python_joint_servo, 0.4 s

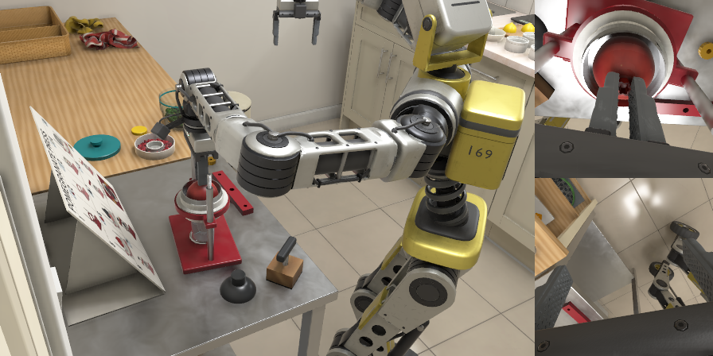R joints 108 51 -87 78 -82 109 -95, 489 -330 291, 0 0 -100, -84 -55 0, 103. L joints 103 55 -99 99 98 -91 -94, 455 276 182, 0 0 -100, 69 -72 0, 11. Torso joints 440. Base. Camera -24 1071 803, 32 -77 -56, -91 -41 4
right.servo_j([1.878, 0.897, -1.518, 1.368, -1.435, 1.899, -1.650])
right.gripper.move(0.103)
left.servo_j([1.806, 0.967, -1.729, 1.723, 1.708, -1.591, -1.633])
left.gripper.move(0.011)
torso.move(0.440)
base.move(0.000, 0.000, 0.000)

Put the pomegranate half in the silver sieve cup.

left.servo_j([1.789, 0.970, -1.733, 1.727, 1.695, -1.574, -1.632])
left.gripper.move(0.009)
